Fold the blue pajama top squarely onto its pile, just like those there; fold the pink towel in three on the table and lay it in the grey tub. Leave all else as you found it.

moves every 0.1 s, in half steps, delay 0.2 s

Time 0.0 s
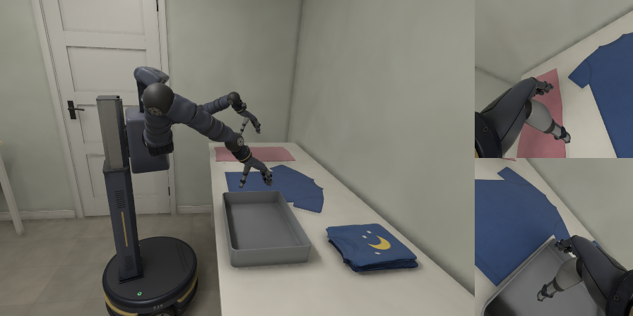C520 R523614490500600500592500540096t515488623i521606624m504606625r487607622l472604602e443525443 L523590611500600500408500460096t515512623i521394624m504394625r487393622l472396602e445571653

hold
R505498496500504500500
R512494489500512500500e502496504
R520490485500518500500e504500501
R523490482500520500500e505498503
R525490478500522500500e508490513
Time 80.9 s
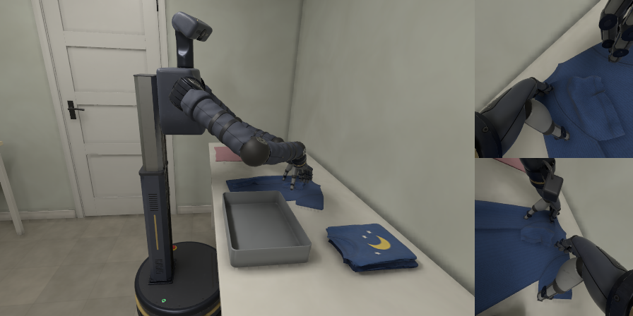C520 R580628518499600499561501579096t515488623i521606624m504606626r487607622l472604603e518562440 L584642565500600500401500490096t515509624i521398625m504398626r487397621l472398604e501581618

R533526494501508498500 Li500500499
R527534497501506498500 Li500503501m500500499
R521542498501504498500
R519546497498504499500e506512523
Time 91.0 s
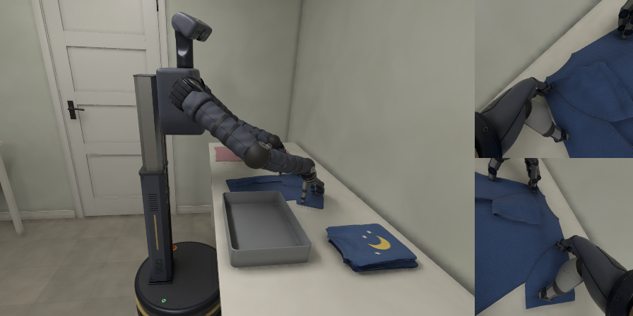C520 R592643517501600501568498573096t515491623i521606624m504607625r487607622l472604603e520568449 L582642580502600500401502489095t515507623i521397625m504398625r487397621l472398604e496580630

hold
Rm500497502
hold
Lm500501499
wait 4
Rm500498501
hold
hold
R498514496
hold
hold
R497496498 L502482501t500493502i500504500m500505500r500505500l500503502
R497480498 L502464501t500492501i500505500m500506500r500506500
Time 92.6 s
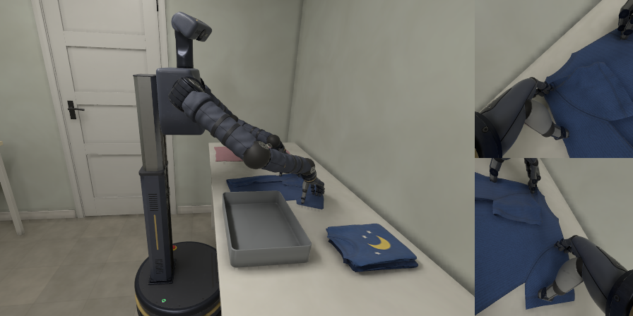C520 R592643517502600502568498573096t515491623i521606624m504606625r487607622l472604603e520568449 L582642580502600500401502489093t515505624i521397625m504397625r487397621l472398604e496580629

R501468498t500499501m500498500 L502458501498504499500i500505500m500506500r500506500l500503502
R500462500497498500500t500497500m500501499 L497464500500508497500t500498499i500504500m500506500r500506500l500502501
R493466503497494500500t500497500m500502499 L492470504499512494500t499497499i500505500m500506500r500506500l500503501
R489470502499492502500t500498500 L487472505499516494500t500496500i500505500m500505500r500506500l500505502
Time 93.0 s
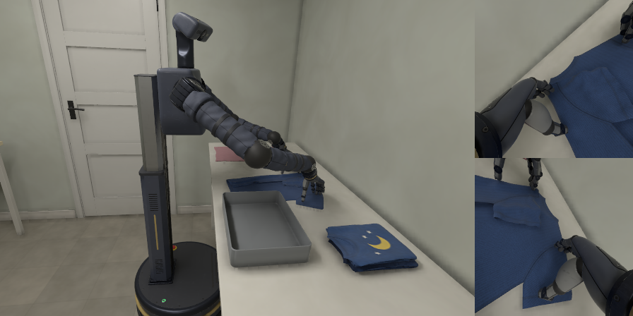C520 R592639516500600500568500573096t515491623i521606624m504604626r487607622l472604603e520566447 L582635580502600500400502491079t515497625i521403625m504404625r487404621l472402605e496578633

R482470502500490500500 L480476511497520493500t500494500i500505500m500505500r500506500l500505502
R472470502500488500500 L476476513497522493500t500495500i500505500m500505500r500506500l500506501
R461470504499488502500 L469476517497522493500t500496500i500505500m500505500r500506500l500505501
R452470506499488502500 L463476518499524492500t500496500i500505500m500505500r500506500l500503500
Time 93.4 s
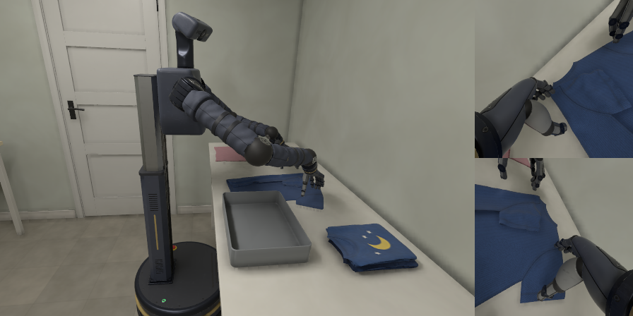C520 R589632517500600499563500578096t515488623i521606624m504606625r487607622l472604603e520563443 L579629582507600498400507504068t515492624i521410625m504411625r487412621l473410609e492576641

R444472507499488502500 L456478521499524492500t500496500i500505500m500505500r500505500l499499499e461472556
R437474507499488502500 L451480522496524492500t500496500i500505500m500505500r500505500l499497498
R431476508499488502500 L448480522496526492500t500496500i500505500m500505500r500505500l499497498
R425478509499486502500e485486470 L443484522499526492500t500496500i500505500m500505500r500505500l499495498
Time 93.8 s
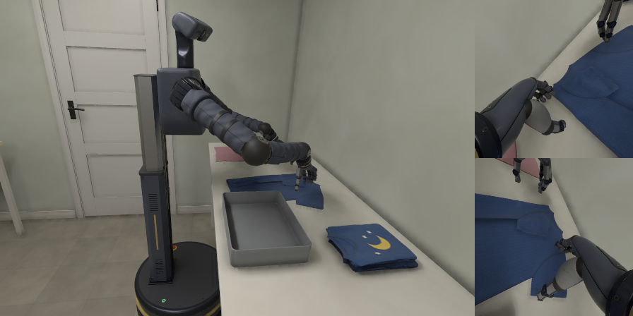C520 R578626518500600498556502583096t515488623i521606624m504606625r487607622l472604603e517560437 L571624586513599496403513521056t515488624i521416625m504417625r488419621l474418611e483570652

R423482509499486502500e485486472 L443486519499526492500t500496500i500505500m500505500r500505500l499492498
R424484511499486502500 L444490517497526491500t500496500i500505500m500505500r500504500
R424488511499486502500 L445492513497526491500t500496500i500505500m500505500r500504500
R427490510499486502500 L447496507496526492500t500496500i500505500m500505500r500504500
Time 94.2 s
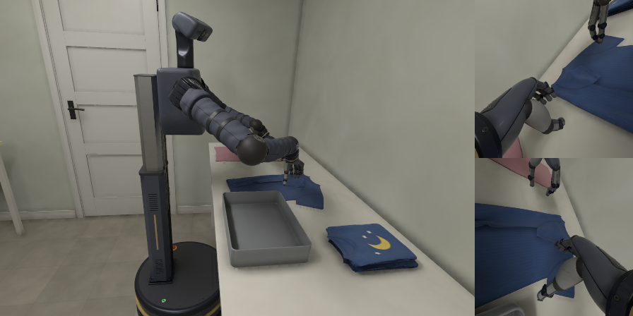C520 R563621520500600497548503588096t515488623i521606624m504606625r487607622l472604603e513558431 L559621590518598491410520539045t515483624i521422625m504423625r488425621l473414610e472564662

R430494512500486503500 L450498502493526493500t500496500i500505500m500505500r500504500
R436498511499486502500 L452500498493526493500t500496500i501505500m500504500r500504500
R438502513499488502500 L451502493491526491500t500496500i501505500m500504500r500504500
R439502514499488502500 L451502493489526492500t500496500i500505500m500504500r500504500
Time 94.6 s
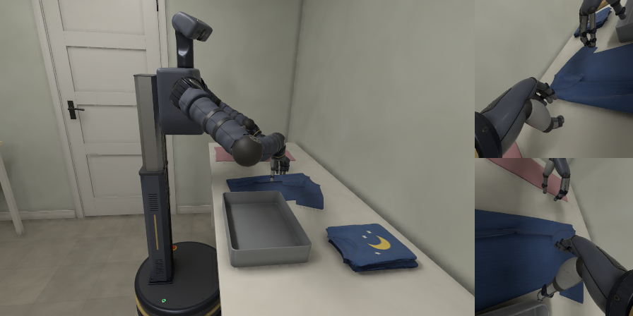C520 R547619523499600497538503592096t515488623i521606624m504606625r487607622l472604603e510558428 L548620591522596484421528554034t515478624i521428625m504430625r488430621l473410609e465557668

R441502515499486502500 L448502491489526495500t500496500i500505500m500504500r500504500
R441502515499486502500 L448502491490524493500t500496500i500505500m500504500r500504500
R441502515499488502500 L448504488490524493500t500496500i500505500m500505500r500504500
R441504515498488499500 L448506488490524493500t500496500i500505500m500505500r500504500
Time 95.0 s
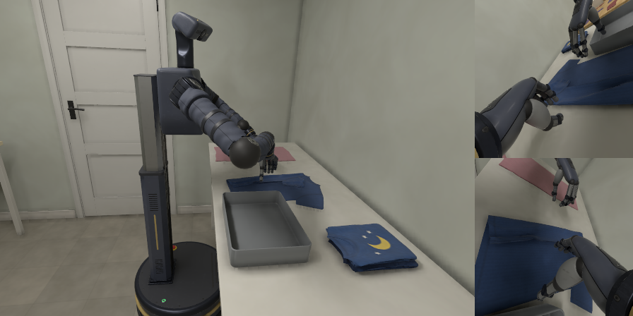C520 R534620526499600496529504596096t515488623i521606624m504606625r487607622l472604603e509560428 L537620589523593473434536566024t515474624i521435626m504434625r488435621l473410609e462549672

R444506514498488499500 L448508488490522493500t499496500i500506500m500505500r500504500
R445506515499488502500e503508507 L446510487490522493500t499496500i500506500m500505500r500504500
R447506517499488502500 L445510484491522496500t500496500m500505500r500504500
R448508515499488502500 L448510483491522496500t500496500m500503500r500504500
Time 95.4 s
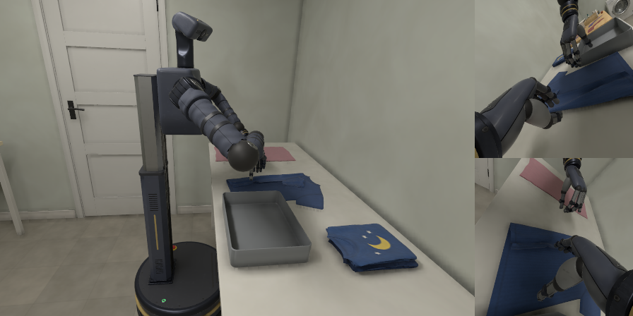C520 R522621529499600495521505598096t515488623i521606624m504606625r487607622l472604603e508563429 L526621586524589462448545573013t515469624i521441626m504441625r488440621l472410609e465541673

R451510514500490500500 L448510483492522494500t500496500
R454510514500490500500 L451512483492520494500t500499500
R455512512499490502500 L454512482493518495500t501490497i499506498m500503499
R456512513499492502500 L455512483493516495500t500498500i500500499m499500500l500503500
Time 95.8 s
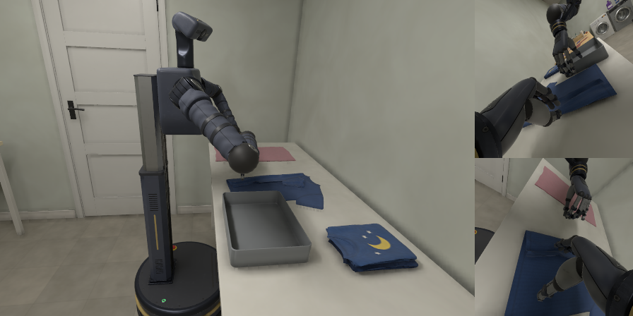C520 R511622532499600494512506599096t515488623i521606624m504606625r487607622l472604603e508566432 L515623582521586453462552577005t515464624i521445626m504444625r488444621l472410609e467541673

R459512513500492500500 L460512484493516495500t500494498i500503499m500501499l500511500e494518498
R466512510498492499500 L463514486495514497500t501491496i500504498m500502499l500518500e498518496
R478508507 L479508492497508498500t501489496i500506498l500522500e502510497
Lt501496499i500503499m500501500l500520500
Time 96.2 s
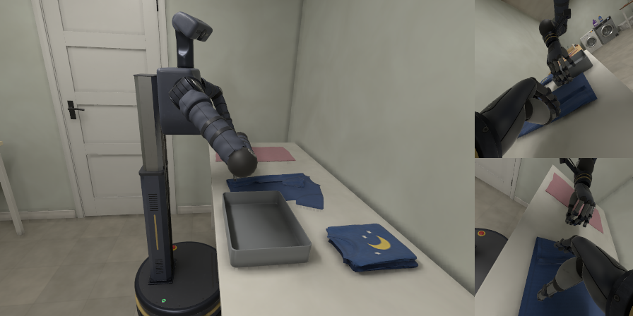C520 R502625535500600493506507600096t515488623i521606624m504606625r487607622l472604603e507571435 L506625579518583446474556578000t515459623i521447624m504446624r488444621l472418609e466544672

Lt500504501i500499500m500498501
Lt500506502i500497501m500497501
Li500498501
L498500499
